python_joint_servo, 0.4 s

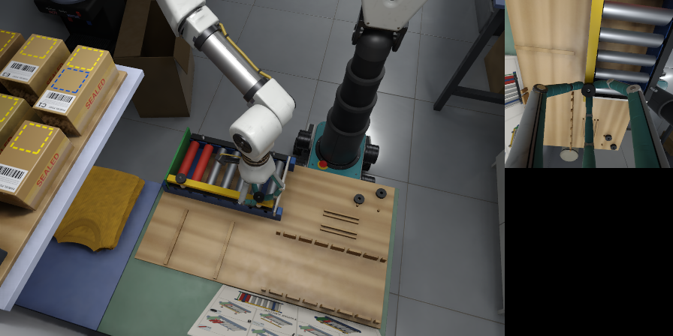R joints 98 48 -122 113 85 -63 -91, 529 -221 893, 0 3 -100, -91 42 1, 23, tips 0 -18 199, 15 8 199, -15 10 198. Torso joints 433. Base. Camera 921 -117 1765, -47 -14 -87, -26 96 -2
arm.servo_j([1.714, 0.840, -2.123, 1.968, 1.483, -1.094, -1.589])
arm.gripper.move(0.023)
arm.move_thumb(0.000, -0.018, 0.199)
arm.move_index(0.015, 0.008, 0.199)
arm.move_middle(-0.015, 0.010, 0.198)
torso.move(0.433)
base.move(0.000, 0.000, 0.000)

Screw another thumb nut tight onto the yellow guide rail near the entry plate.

arm.servo_j([1.699, 0.849, -2.107, 1.991, 1.428, -1.112, -0.482])
arm.gripper.move(0.008)
arm.move_thumb(0.000, -0.003, 0.194)
arm.move_index(-0.002, -0.005, 0.192)
arm.move_middle(0.001, -0.005, 0.190)
torso.move(0.430)
